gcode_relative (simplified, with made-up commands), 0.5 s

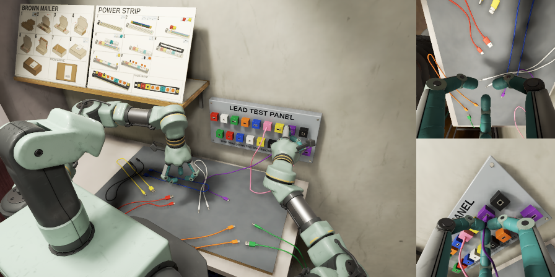R 732 -100 250, 97 26 -2, 2 -16 -99, 6, tips 0 -10 133, 11 6 133, -9 5 133. L 455 166 141, 0 0 -100, 74 67 0, 28, tips 0 22 132, 20 -12 133, -19 -11 132. Base. Camera -73 -357 799, 66 50 -56, 57 -82 -6

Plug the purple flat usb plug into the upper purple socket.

T1 G91 G1 X1.8 Y0.3 Z0.2 A0.0 B0.0 C0.0 S0.0
T1 M100 (thumb) 0.0 10.2 -8.5
T1 M100 (index) -20.0 -11.7 -12.5
T1 M100 (middle) 14.8 -8.6 -13.4
T2 G91 G1 X0.0 Y0.0 Z0.0 A0.0 B0.0 C0.0 S27.9
